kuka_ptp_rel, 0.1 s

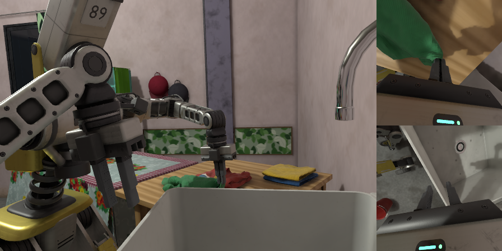R joints 63 56 -36 127 -89 115 -25, 357 -234 232, 15 9 -98, 99 -4 14, 34. L joints 62 85 -71 124 80 -80 -55, 345 352 84, 9 0 -100, 99 -7 9, 3. Torso joints 306. Base. Camera 642 -620 400, -39 91 -12, 92 38 -5

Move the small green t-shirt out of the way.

L: PTP_REL {A1 -0.13, A2 -2.10, A3 -0.09, A4 -1.93, A5 -0.44, A6 -0.35, A7 -0.03}
L: GRIP(1.4)
